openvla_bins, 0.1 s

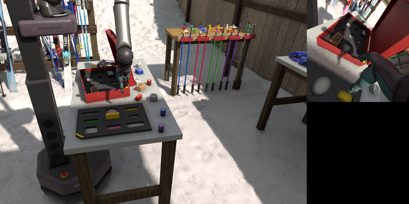R -179 -85 1225, -1 88 47, -25 -45 85, 96, tips 15 -9 124, 24 103 125, 6 103 126, -10 40 66, -22 39 60. Base. Camera 1471, 3 -85 -52

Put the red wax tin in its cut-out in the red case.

145 125 133 130 128 128 255 128 128 128 128 128 128 128 128 128 128 128 128 128 128 128 128 128 128
